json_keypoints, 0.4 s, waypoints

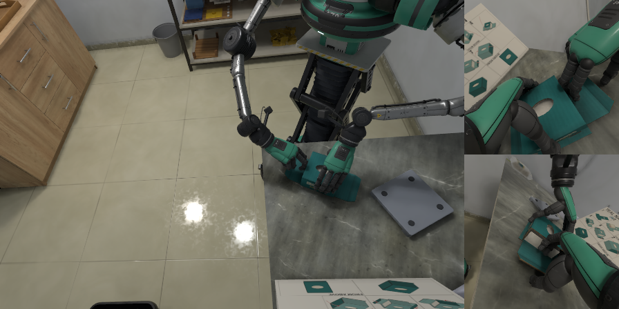R 418 97 24, -6 26 -96, -22 94 27, 54, tips 15 13 124, 24 85 125, 6 80 125, -10 41 62, -22 39 57. L 396 205 37, 8 -11 -99, -98 -21 -5, 96, tips 16 22 117, 21 -109 122, 4 -105 125, -13 -105 122, -29 -105 102. Base. Camera 854 319 834, -35 -43 -83, -65 75 -12
{"right": {"points": [425.7, 65.6, 139.5, 426.2, 62.3, 13.9, 409.7, 131.8, 33.9], "thumb": [15.1, 13.1, 124.3], "index": [24.1, 84.8, 125.4], "middle": [6.2, 79.8, 125.0], "ring": [-10.0, 40.6, 62.2], "little": [-21.6, 39.5, 57.2]}, "left": {"points": [386.5, 218.4, 155.4, 339.1, 192.5, 33.6, 452.4, 217.0, 39.6], "thumb": [15.5, 22.0, 117.4], "index": [20.8, -109.4, 122.4], "middle": [3.8, -105.4, 125.4], "ring": [-13.0, -104.8, 122.1], "little": [-28.8, -105.2, 101.8]}, "base": [0.0, 0.0, 0.000]}

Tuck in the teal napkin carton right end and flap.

{"right": {"points": [434.2, 31.2, 132.3, 429.0, 54.1, 5.5, 410.5, 132.2, 55.6], "thumb": [15.2, -0.8, 123.0], "index": [23.8, 84.0, 125.7], "middle": [6.2, 93.8, 124.0], "ring": [-9.9, 40.5, 65.1], "little": [-21.3, 39.7, 58.7]}, "left": {"points": [386.2, 217.9, 149.3, 338.3, 191.6, 27.7, 451.5, 216.5, 33.1], "thumb": [16.0, 17.0, 119.4], "index": [20.8, -98.1, 126.1], "middle": [4.1, -101.9, 125.8], "ring": [-13.1, -101.0, 123.0], "little": [-28.9, -104.7, 102.0]}, "base": [0.1, 0.1, 0.000]}
